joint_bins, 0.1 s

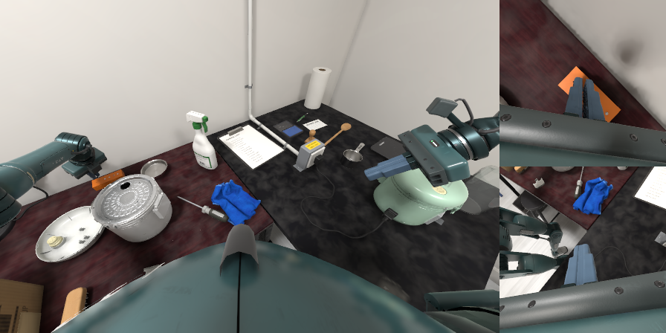R joints 85 97 -83 122 -49 68 -63, 336 -287 296, 11 70 -71, 99 -17 -1, 0. L joints 66 47 -79 36 -118 60 62, 567 607 61, 17 40 -90, 91 -42 -2, 4. Torso joints 403. Base. Head -2 47. Camera 109 -3 580, 68 -3 -74, -4 -100 0

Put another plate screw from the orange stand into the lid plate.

128 128 128 128 128 128 128 7 130 137 127 148 125 136 138 12 128 128 128 128 128 128
